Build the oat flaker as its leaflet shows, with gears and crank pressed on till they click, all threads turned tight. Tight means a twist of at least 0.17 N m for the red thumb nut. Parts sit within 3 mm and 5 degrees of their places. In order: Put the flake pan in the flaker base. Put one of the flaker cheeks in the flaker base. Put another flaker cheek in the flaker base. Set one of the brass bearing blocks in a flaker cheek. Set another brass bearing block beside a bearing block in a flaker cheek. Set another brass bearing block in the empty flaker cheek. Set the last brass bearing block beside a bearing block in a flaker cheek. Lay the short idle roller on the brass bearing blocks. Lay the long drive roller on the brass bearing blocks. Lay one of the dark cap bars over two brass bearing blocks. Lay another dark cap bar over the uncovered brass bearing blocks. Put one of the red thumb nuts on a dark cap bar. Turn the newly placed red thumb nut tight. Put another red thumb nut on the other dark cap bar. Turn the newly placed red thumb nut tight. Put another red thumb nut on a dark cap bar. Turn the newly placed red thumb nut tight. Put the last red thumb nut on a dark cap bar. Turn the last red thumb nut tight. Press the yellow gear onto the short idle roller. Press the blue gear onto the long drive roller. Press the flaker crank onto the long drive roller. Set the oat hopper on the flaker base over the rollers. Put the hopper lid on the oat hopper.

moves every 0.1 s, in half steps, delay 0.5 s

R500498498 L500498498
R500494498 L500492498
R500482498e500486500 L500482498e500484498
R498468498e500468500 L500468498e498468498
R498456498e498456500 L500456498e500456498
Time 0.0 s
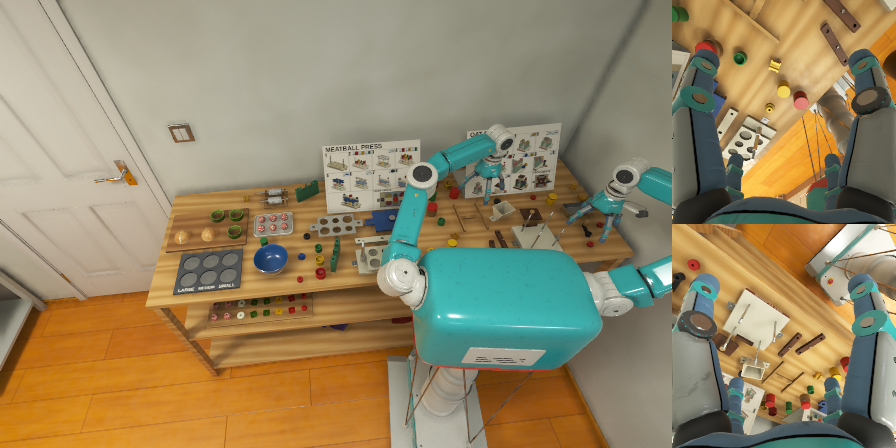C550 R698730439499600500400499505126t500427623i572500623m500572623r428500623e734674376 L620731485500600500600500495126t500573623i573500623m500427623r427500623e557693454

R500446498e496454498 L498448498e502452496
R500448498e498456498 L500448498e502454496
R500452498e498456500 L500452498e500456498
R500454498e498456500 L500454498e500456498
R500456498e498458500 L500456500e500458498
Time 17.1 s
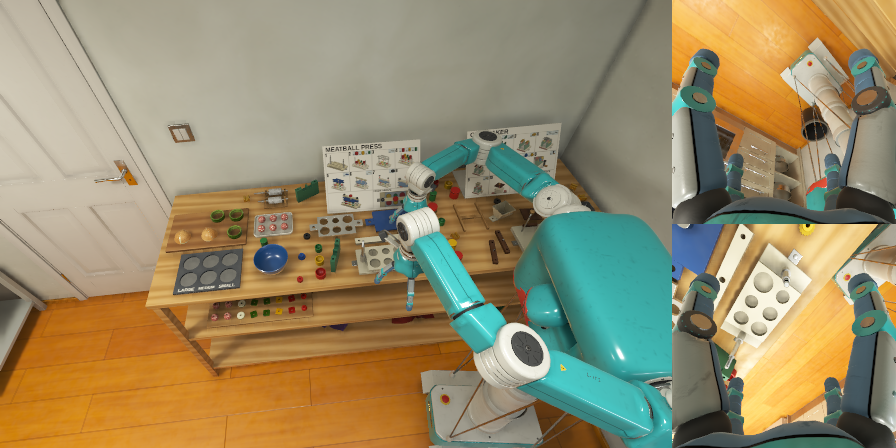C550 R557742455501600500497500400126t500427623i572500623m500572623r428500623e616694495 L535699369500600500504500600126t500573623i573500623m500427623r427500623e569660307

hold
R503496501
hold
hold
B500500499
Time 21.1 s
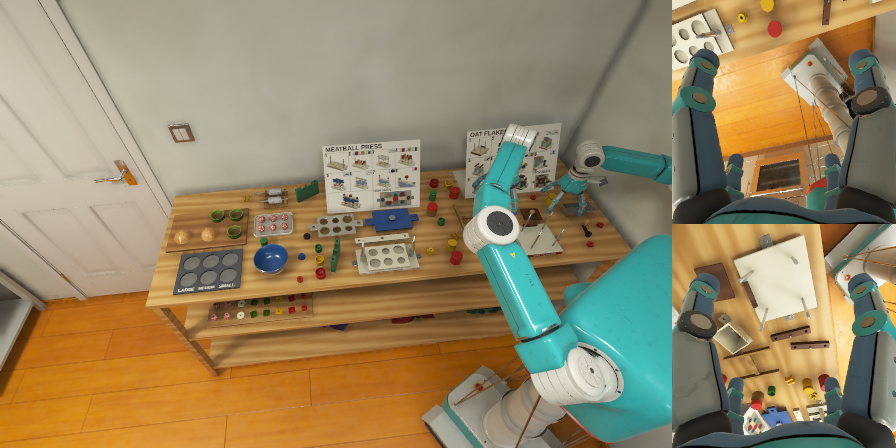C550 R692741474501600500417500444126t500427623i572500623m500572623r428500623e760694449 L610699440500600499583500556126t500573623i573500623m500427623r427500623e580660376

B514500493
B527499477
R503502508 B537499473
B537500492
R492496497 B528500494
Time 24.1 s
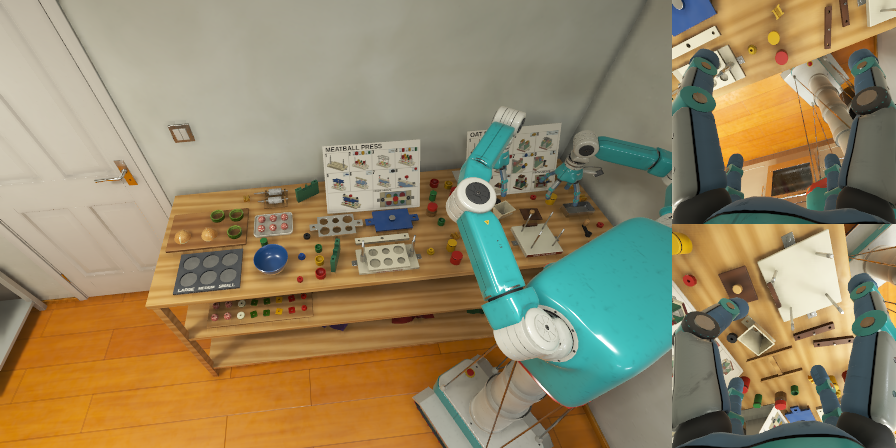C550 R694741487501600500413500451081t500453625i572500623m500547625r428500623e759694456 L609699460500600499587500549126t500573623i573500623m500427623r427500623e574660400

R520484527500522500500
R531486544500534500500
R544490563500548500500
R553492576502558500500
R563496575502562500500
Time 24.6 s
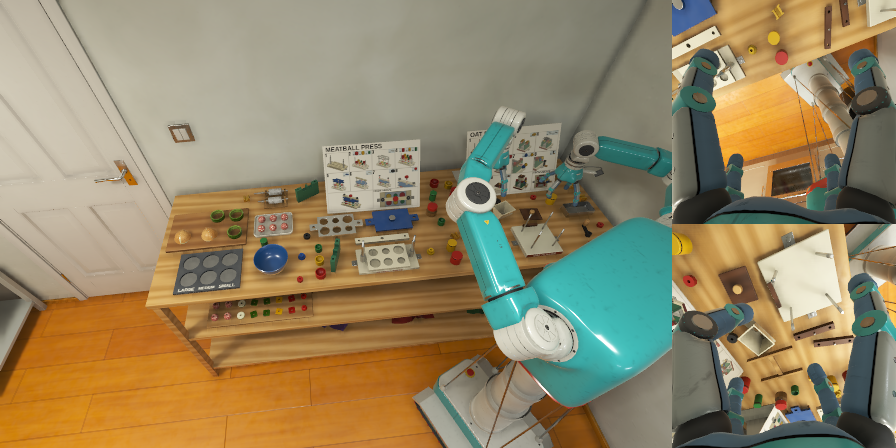C550 R694741487501600500412500452072t500457623i572500623m500543623r428500623e759694456 L609699460500600499587500549126t500573623i573500623m500427623r427500623e574660400

R571498567502564500500
R578502558502566498500
R581510546500564498500
R578528532500564500500
R573546521502564500500
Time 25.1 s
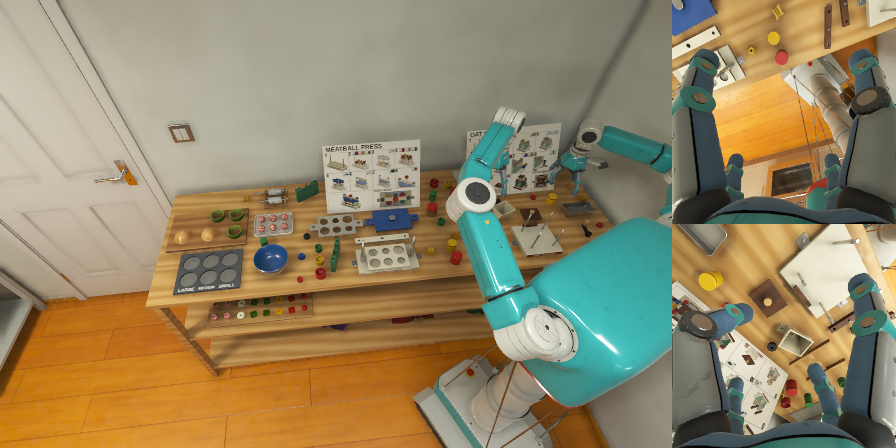C550 R703738501500600500401500487073t500457623i572500623m500543623r428500623e759692456 L609699460500600499587500549126t500573623i573500623m500427623r427500623e574660400

R567562511502564500500
R562574502502564500500
R558580498502564498500
R558582498502564498500
R556582498500560500500
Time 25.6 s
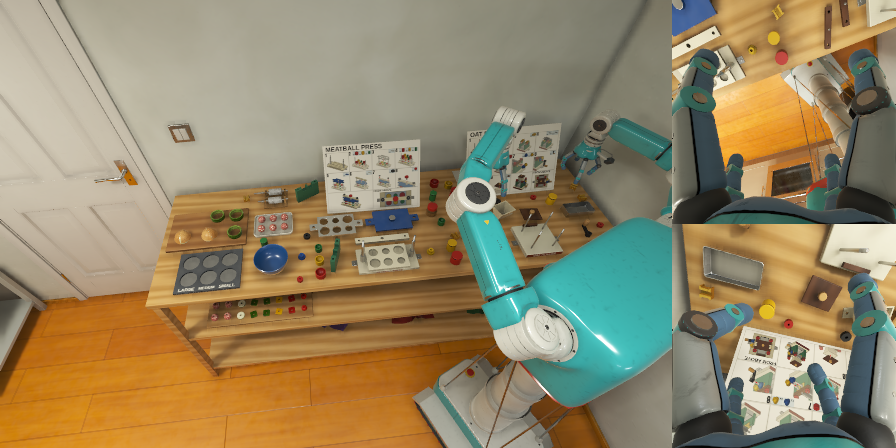C550 R724742516500600499412501547073t500457623i572500623m500543623r428500623e761692455 L609699460500600499587500549126t500573623i573500623m500427623r427500623e574660400

R550578498500554500500
R538568497502542500500e498524498
R526556498502530500500e494524502
R514536499500516498500
R506522496
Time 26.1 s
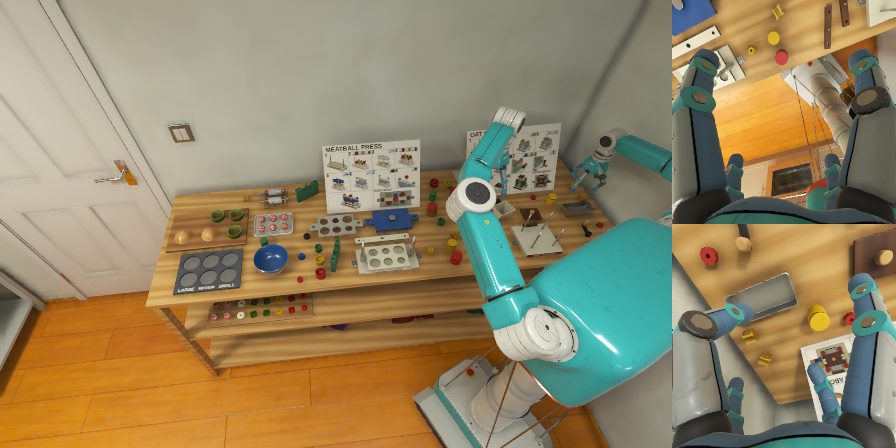C550 R741763518500600500455500589073t500457623i572500623m500543623r428500623e765699450 L609699460500600499587500549126t500573623i573500623m500427623r427500623e574660400

R502508498500500500500
R500500498
hold
hold
hold
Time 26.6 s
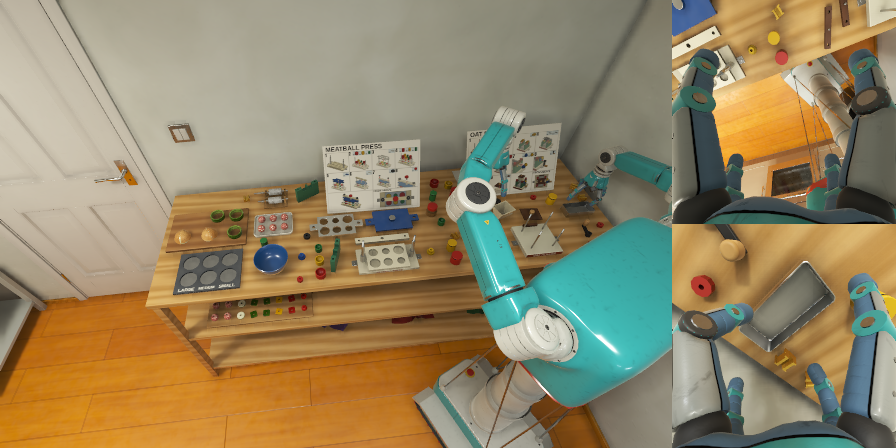C550 R750780518500600500489500599073t500457623i572500623m500543623r428500623e764706450 L609699460500600499587500549126t500573623i573500623m500427623r427500623e574660400

hold
hold
R498496500
hold
R500498498
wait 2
R500510498
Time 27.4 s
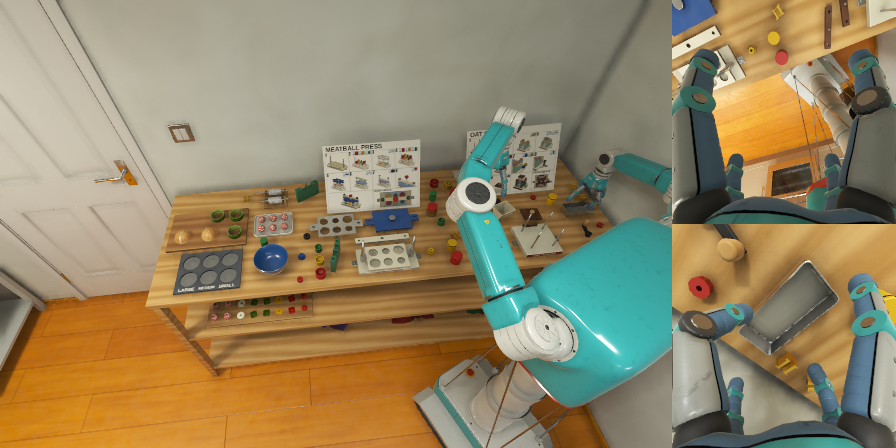C550 R750781518500600500489500599073t500457623i572500623m500543623r428500623e764707450 L609699460500600499587500549126t500573623i573500623m500427623r427500623e574660400

R500524498
R500538498500502500500
R500546498
R500546498
R500540498
R500526498
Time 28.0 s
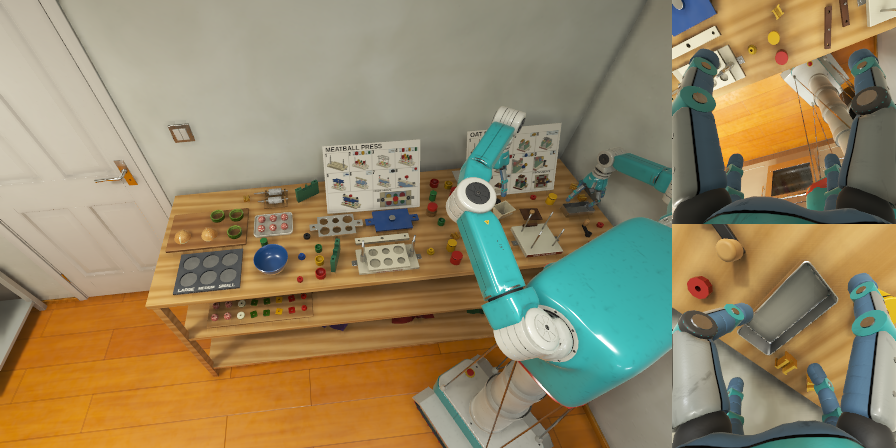C550 R750782518500600500489500599073t500457623i572500623m500543623r428500623e764708450 L609699460500600499587500549126t500573623i573500623m500427623r427500623e574660400

R500514498
hold
hold
hold
Rt500508500i497500499m500492500r503500499
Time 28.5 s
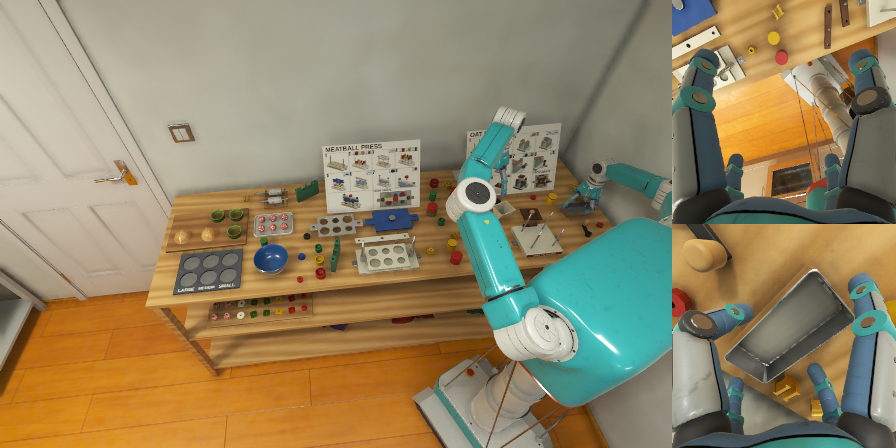C550 R750794518500600499490501599073t500457623i572500623m500543623r428500623e759715451 L609699460500600499587500549126t500573623i573500623m500427623r427500623e574660400

hold
Ri496500500r504500500
Ri493500500r507500500
Ri492500500r508500500
Rt500501500
Ri494500500r508500500
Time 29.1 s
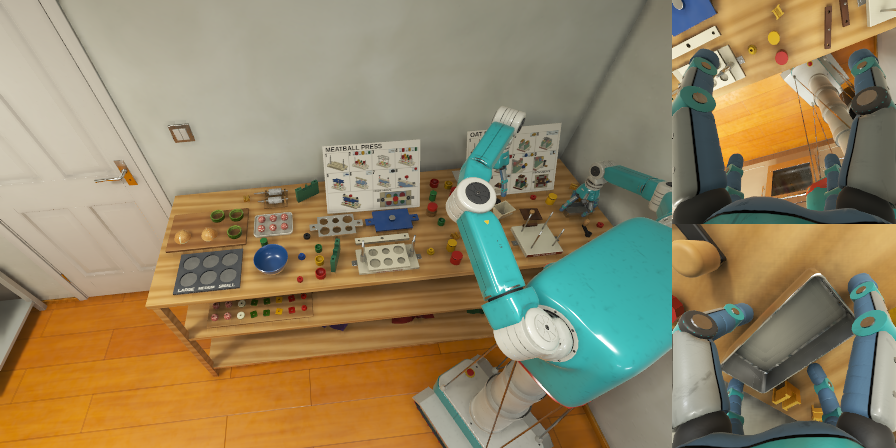C550 R750797518500600500490500599071t500458623i572500623m500542623r428500623e759716451 L609699460500600499587500549126t500573623i573500623m500427623r427500623e574660400

Ri490500501r511500501
Ri487500501r514500501
Ri483500502r517500502
Ri480500503r519500503
Rt500502499i478500503r521500503
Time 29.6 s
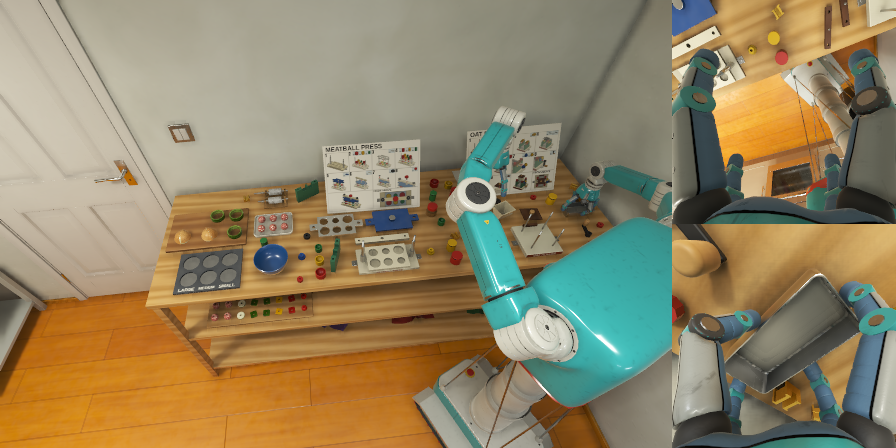C550 R750797518500600500490500599058t500465623i565500622m500535623r435500622e759716451 L609699460500600499587500549126t500573623i573500623m500427623r427500623e574660400

hold
R500498498e498512496
Re497522492
Re495530490
Re495530488
Re493530489
R500498498e489530489
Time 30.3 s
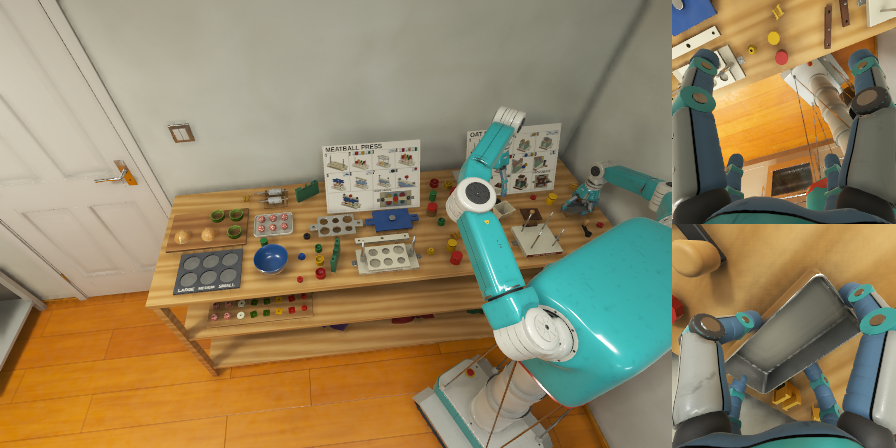C550 R750797518500600500490500599057t500465623i564500622m500535623r436500623e759716451 L609699460500600499587500549126t500573623i573500623m500427623r427500623e574660400

Re485532491
R500498496e485530491
Re482530493
Re480528495
R500500498e482524497
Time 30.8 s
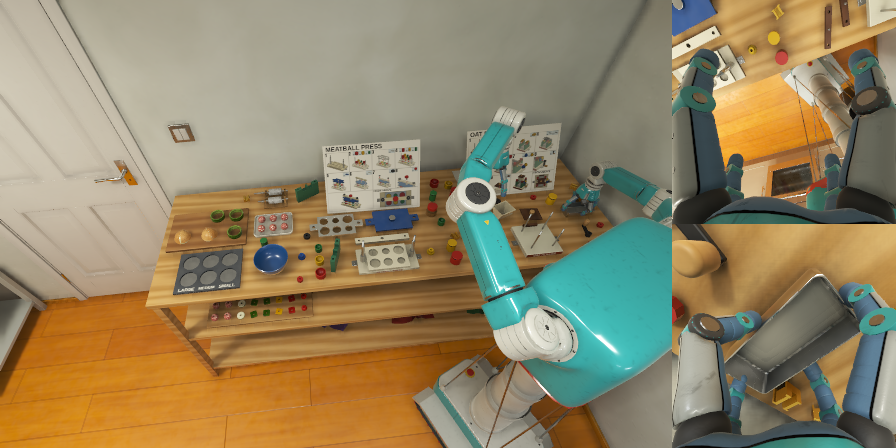C550 R750796518500600500490500599057t500465623i564500622m500535623r436500623e757723448 L609699460500600499587500549126t500573623i573500623m500427623r427500623e574660400

hold
hold
hold
R500490498t500499501i498500501m500495500r502500501
R498478498
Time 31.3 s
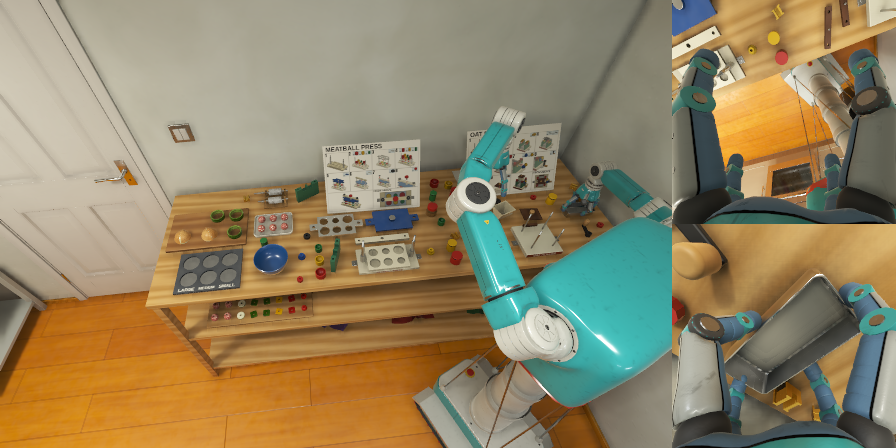C550 R750796518500600500490500599057t500465623i564500622m500535623r436500623e753731446 L609699460500600499587500549126t500573623i573500623m500427623r427500623e574660400

R492456495500492500500m500499500
R485440489500482500500t500507498i486500502m500491497r513500502
R473426478500472500500t500513496i476500502m500482494r524500502
R462416471500460500500t500517494i468500501m500476491r532500501
R454412467500452500500
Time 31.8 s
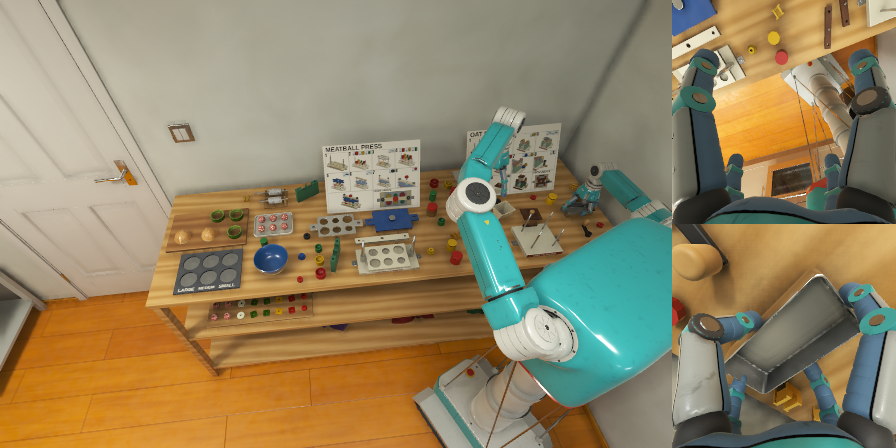C550 R750796517500600500490500599057t500465623i564500622m500535623r436500623e752733445 L609699460500600499587500549126t500573623i573500623m500427623r427500623e574660400

R450412464500448500500e530468496
R446414464500446498500e536446503
R445420460498444498500e537430509
R437436453498444500500e531426510
R429454449498446500500e517442511
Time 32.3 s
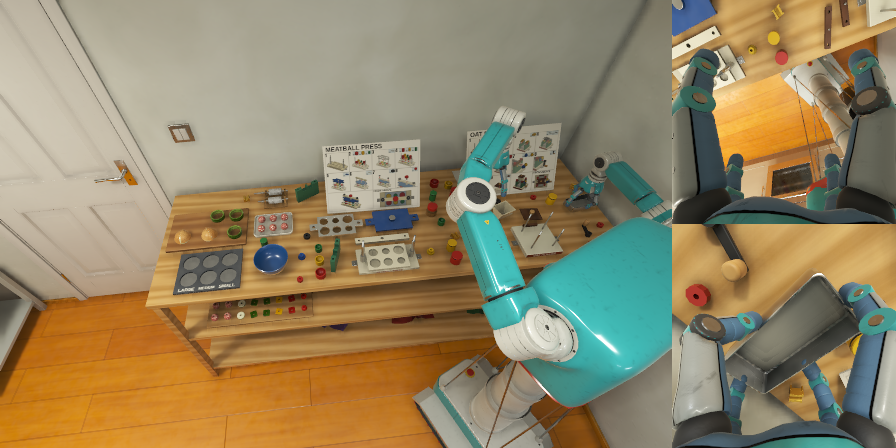C550 R744780513501600501469500595053t500467623i564500623m500533623r436500623e759730442 L609699460500600499587500549126t500573623i573500623m500427623r427500623e574660400

R422474444498446500500e501472512
R416488442498446500500e491482517
R414494440498446498500e482492521
R414496438498446498500e474496526
R418500440498448500500e470498528
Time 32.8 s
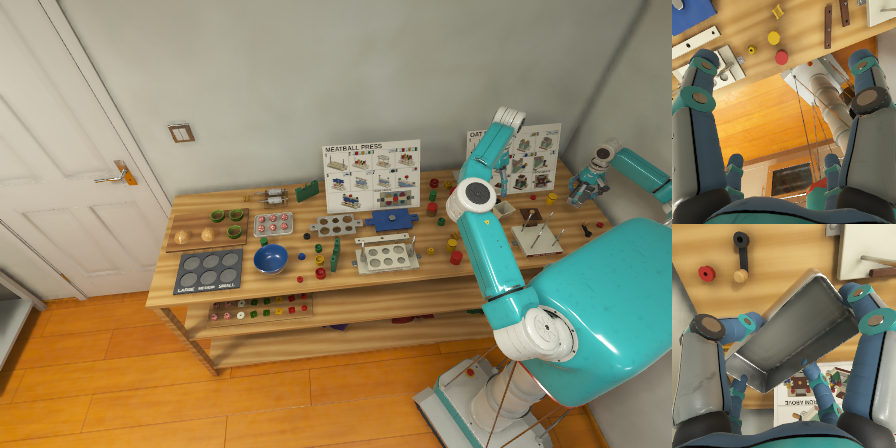C550 R729759502503600501426501567053t500467622i564500623m500533623r436500623e768715442 L609699460500600499587500549126t500573623i573500623m500427623r427500623e574660400

R426504445498452500500
R441510456498464500500
R460516469498474500500
R479516484500486500500
R492514493500496500500
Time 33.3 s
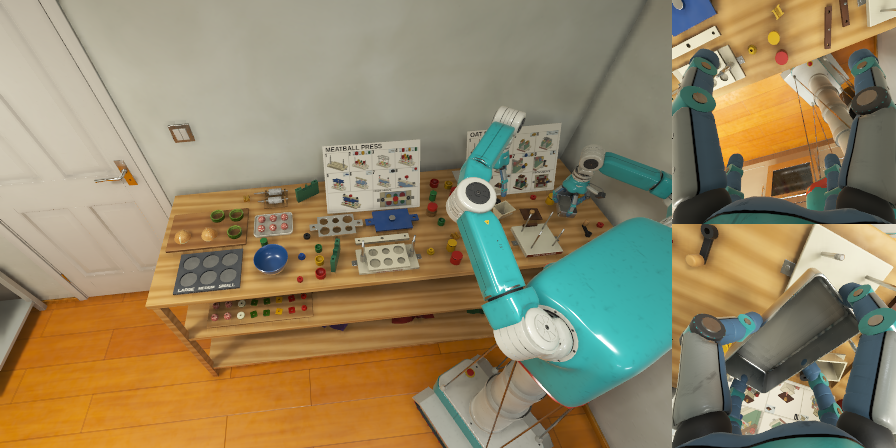C550 R706756486504600501402504521053t500467622i564500623m500533623r436500623e765710448 L609699460500600499587500549126t500573623i573500623m500427623r427500623e574660400

hold
R500500498
hold
hold
R504502500500498502500
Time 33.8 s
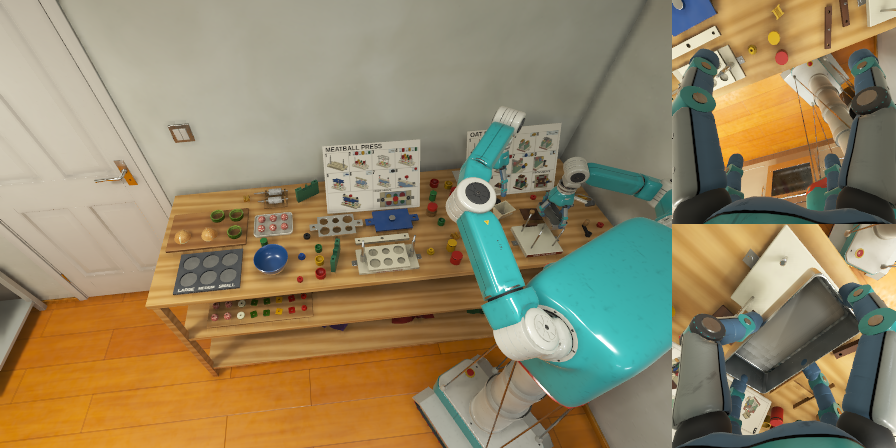C550 R692760476505600502401505491053t500467622i564500623m500533623r436500623e758715452 L609699460500600499587500549126t500573623i573500623m500427623r427500623e574660400

R506508500500498504500
R506514498500500504500
R506516498502500504500
R504514500
R502512498500500502500
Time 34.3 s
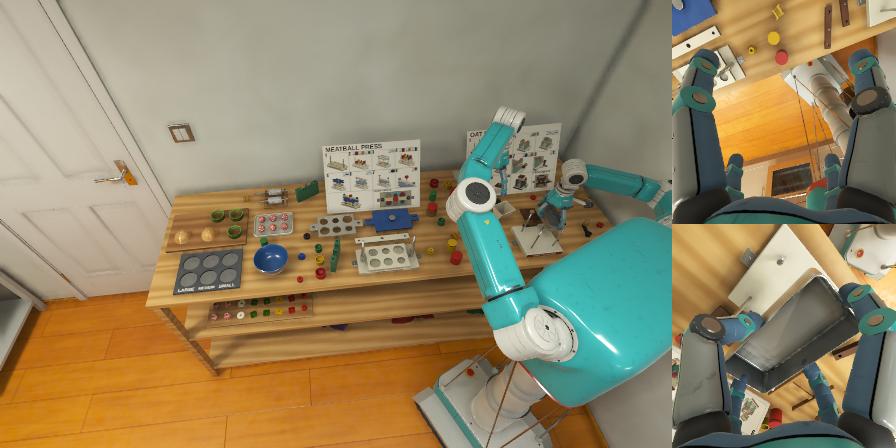C550 R691761476505600501401505491053t500467622i564500623m500533623r436500623e757715452 L609699460500600499587500549126t500573623i573500623m500427623r427500623e574660400

R500514498t500514496i470501501m500478492r530501501
R500518498
R500526498
R500534498
R502540498
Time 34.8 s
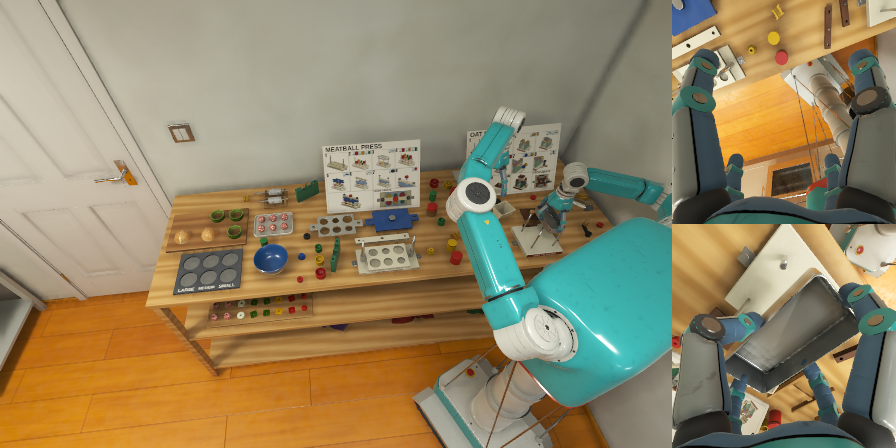C550 R693765477501600502401501490053t500467622i564500623m500533623r436500623e760716450 L609699460500600499587500549126t500573623i573500623m500427623r427500623e574660400

R502540498
R502538498
R500538498
R500540498
R500538498i470501501r530501501
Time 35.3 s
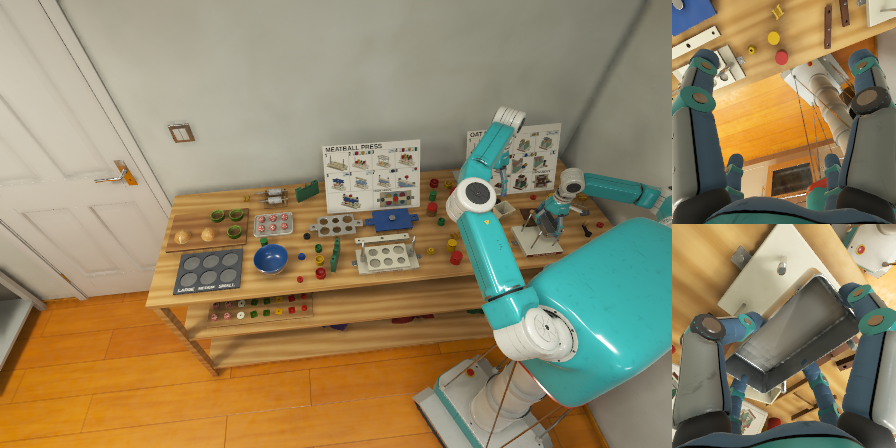C550 R692772477501600501401501490053t500467623i564500623m500533623r436500623e759720449 L609699460500600499587500549126t500573623i573500623m500427623r427500623e574660400

R502534498i470501501r529501501
R502528498i470501501r529501501
R500520498i470501501r529501501
R500510498i470501501r529501501
Ri470501501r529501501
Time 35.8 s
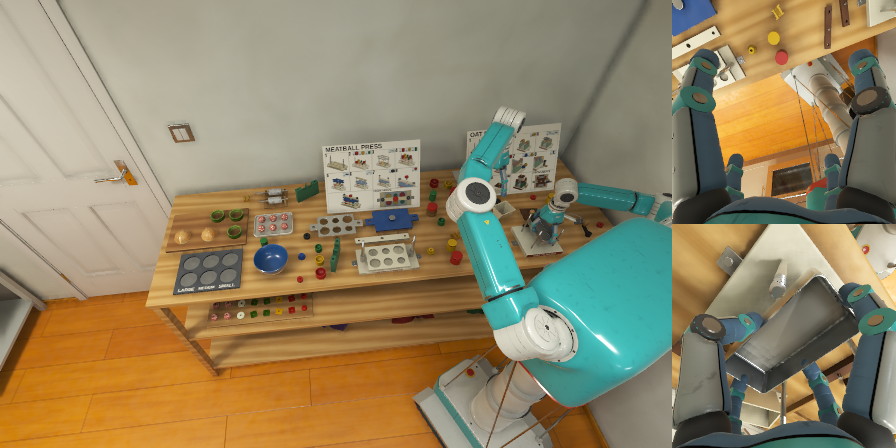C550 R692784477501600501401501490053t500467623i564500623m500533623r436500623e758725446 L609699460500600499587500549126t500573623i573500623m500427623r427500623e574660400

Ri470501501r529501501
Ri471501501r529501501
Ri471501501r529501501
Rt500497500i497500502m500498499r503500502
Rt500488500m500508500
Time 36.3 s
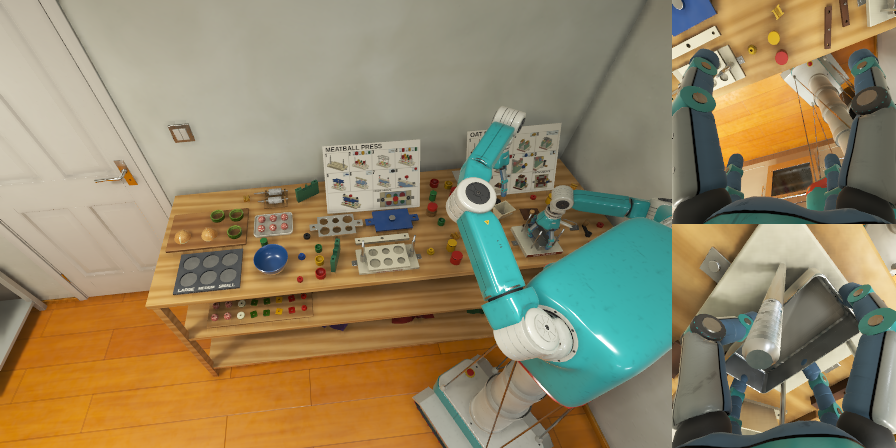C550 R692791476500600501401501490053t500467623i564500623m500533623r436500623e757728445 L609699460500600499587500549126t500573623i573500623m500427623r427500623e574660400

Rt500487500m500508501
Rt500487500i497500502m500509501r503500502
Rt500498500m500508500
Rt500503500m500504499
Rt500505500i496500502m500501499r504500502
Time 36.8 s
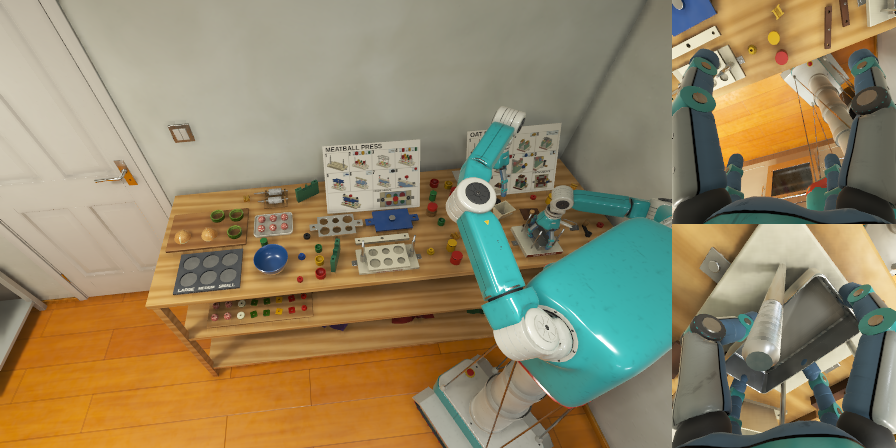C550 R692791476500600501400501490053t500466623i564500623m500533623r436500623e757728445 L609699460500600499587500549126t500573623i573500623m500427623r427500623e574660400

hold
hold
hold
R500494500t500501500i509500497r491500497
R500486500i512500496r489500496
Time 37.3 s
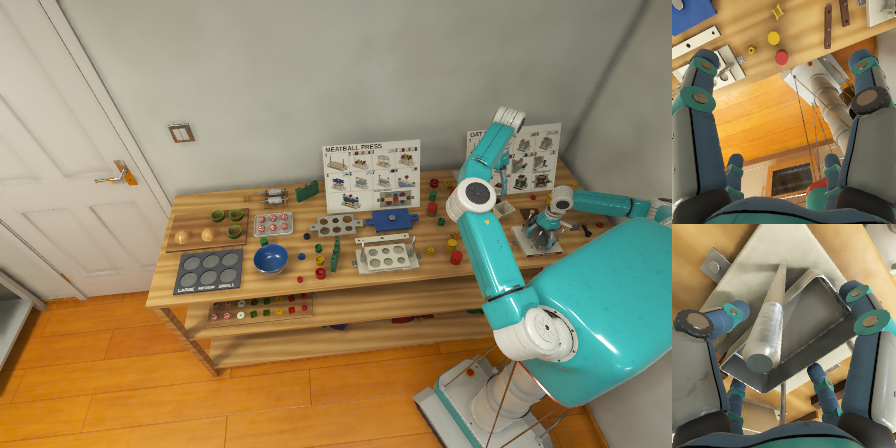C550 R693792476501600501400501490075t500455623i566500624m500543623r434500624e757728445 L609699460500600499587500549126t500573623i573500623m500427623r427500623e574660400

R500468500i513500495r488500496
R500450498t500499500i505500498r495500498
R500434498i499500501r501500501
R502426498i496500502r504500502
R502426500
R502430500
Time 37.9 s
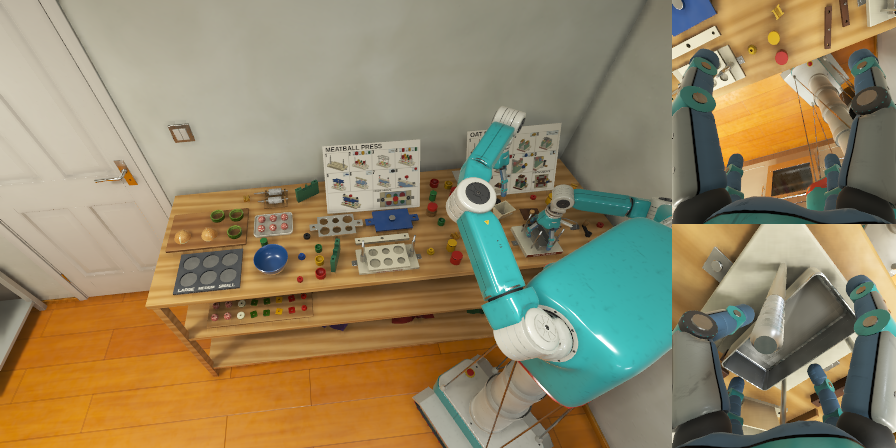C550 R693790477501600501400501490071t500458623i573500622m500543623r427500622e757727445 L609699460500600499587500549126t500573623i573500623m500427623r427500623e574660400

R502446498
R500462498
R500480498
hold
hold
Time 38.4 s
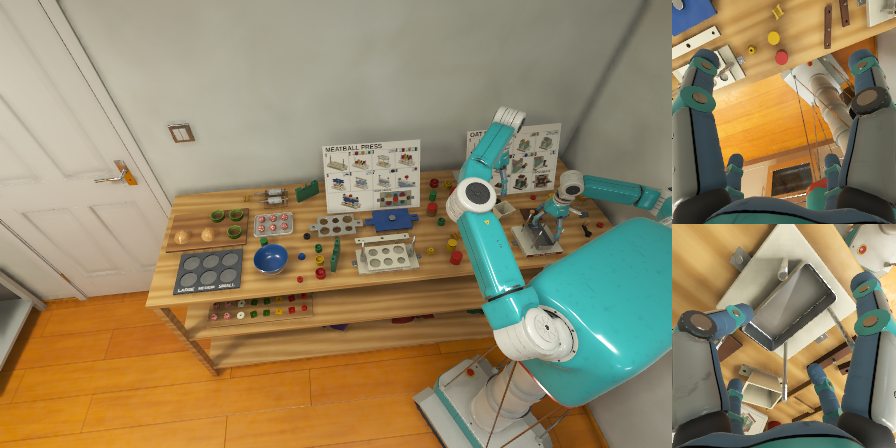C550 R693772477501600502401501490072t500457623i574500622m500543623r426500623e760720448 L609699460500600499587500549126t500573623i573500623m500427623r427500623e574660400

R500482504
R501462512
R502442528498502500500
R503430540498504502500
R501436540498504502500e491464519
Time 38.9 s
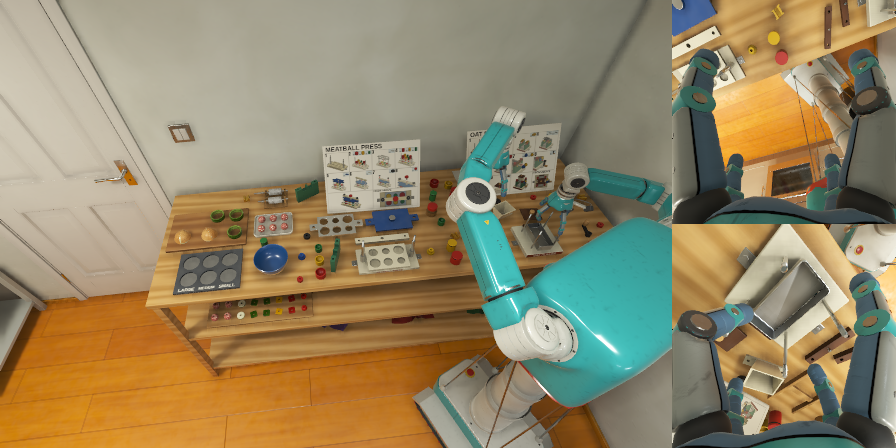C550 R693765476501600501401501490072t500457623i573500623m500543623r427500623e760716450 L609699460500600499587500549126t500573623i573500623m500427623r427500623e574660400

R502452530e491462517
R501472516e495478510
R502490504500502500500e498492504
hold
hold
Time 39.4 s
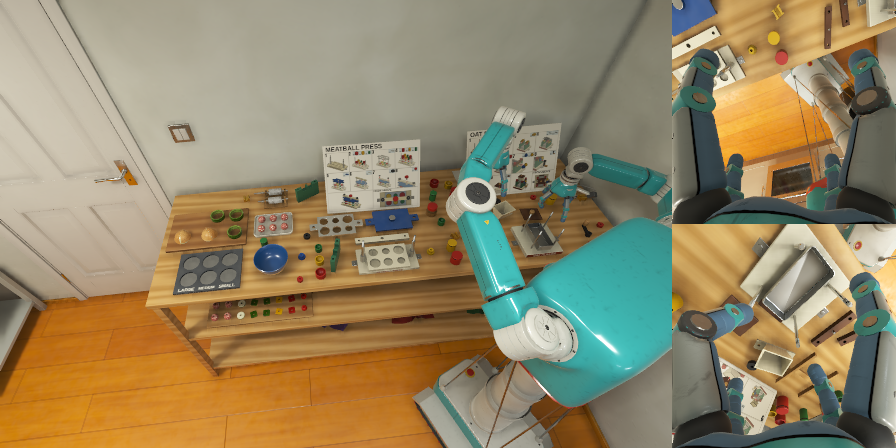C550 R693753484500600500400500492072t500457623i573500623m500543623r427500623e759711453 L609699460500600499587500549126t500573623i573500623m500427623r427500623e574660400

hold
B500500504
B500500510
B500500520
R500496498 B499501529
R498496498 B499501535
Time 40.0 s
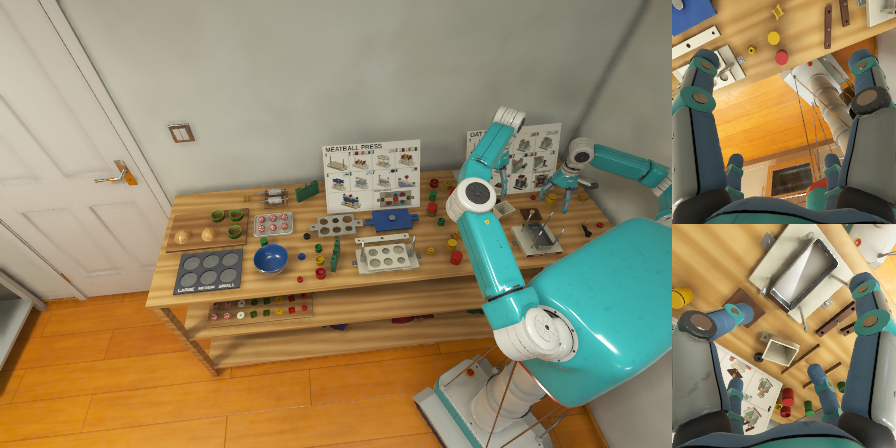C550 R693748487500600500400500493072t500457623i573500623m500543623r427500623e758705455 L609699460500600499587500549126t500573623i573500623m500427623r427500623e574660400

B499503540
L498498500 B499504547
B498505554
R498498500500498500500 B498507560
L501498498 B499509565
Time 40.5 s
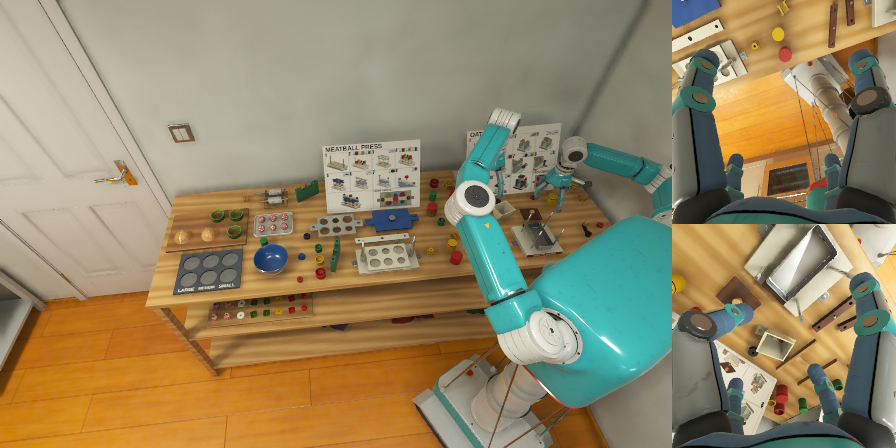C550 R687748489500600500401500488072t500457623i573500623m500543623r427500623e753705460 L604699458500600499585500553126t500573623i573500623m500427623r427500623e572660396

B499511570
B499512575
R498498499 L499498497 B499515578
B499517579
B499520579
